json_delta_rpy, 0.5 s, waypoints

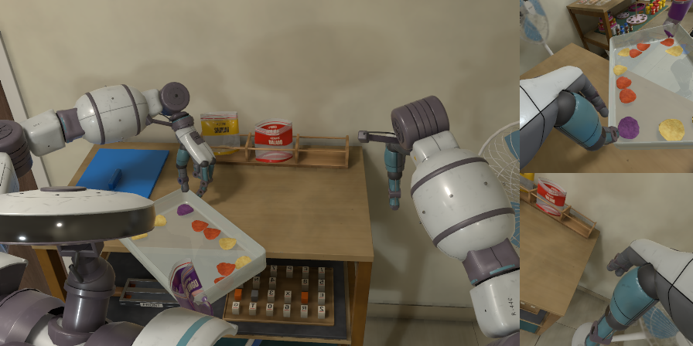R 741 -373 227, 0 0 -100, 98 20 0, 119, tips 21 -14 152, 30 130 154, 6 130 155. L 760 167 64, -24 11 -96, 16 98 7, 11, tips 27 -37 153, 23 -82 155, 9 -55 84. Camera -256 -485 947, 75 33 -58, 38 -93 -4

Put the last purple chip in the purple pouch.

{"right": {"position": {"x": -0.1, "y": 0.3, "z": 0.2}, "thumb": {"thumb_x": -0.1, "thumb_y": 0.1, "thumb_z": 0.0}, "index": {"index_x": 0.0, "index_y": -0.1, "index_z": 0.0}, "middle": {"middle_x": -0.1, "middle_y": 0.0, "middle_z": 0.0}}, "left": {"position": {"x": -0.3, "y": 0.8, "z": -1.1}, "rotation": {"roll": -0.1, "pitch": 0.2, "yaw": -0.3}, "grip": 0.06, "thumb": {"thumb_x": -5.0, "thumb_y": -0.5, "thumb_z": -0.5}, "index": {"index_x": 0.9, "index_y": 4.5, "index_z": -0.9}, "middle": {"middle_x": 0.0, "middle_y": 1.0, "middle_z": 2.5}}}
